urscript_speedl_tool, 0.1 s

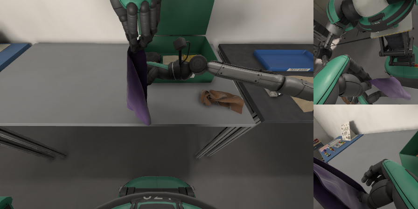R -81 301 307, -76 46 -45, -51 1 86, 21, tips 15 29 124, 21 65 125, 4 65 125, -13 65 122, -27 67 109. L -51 139 271, -3 100 5, -60 -6 79, 0, tips 14 -42 125, 21 -52 126, 4 -50 126, -13 -47 122, -28 -49 110. Base. Head 0 46. Camera 472, 0 81 59, 100 0 0

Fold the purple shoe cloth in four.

speedl(in_tool([0.000, 0.000, 0.000, 0.00, 0.00, 0.00]), a=5) # right
rq_move(196) # right
set_thumb([0.000, 0.000, 0.000]) # right
set_index([0.000, 0.000, 0.000]) # right
set_middle([0.000, 0.000, 0.000]) # right
set_ring([0.000, 0.000, 0.000]) # right
set_little([0.000, 0.000, 0.000]) # right
speedl(in_tool([0.000, 0.000, 0.000, 0.00, 0.00, 0.00]), a=5) # left
rq_move(255) # left
set_thumb([0.000, 0.000, 0.000]) # left
set_index([0.000, 0.000, 0.000]) # left
set_middle([0.000, 0.000, 0.000]) # left
set_ring([0.000, 0.000, 0.000]) # left
set_little([0.000, 0.000, 0.000]) # left
set_base([0.000, 0.000, 0.00])
set_head([0.00, 0.00])
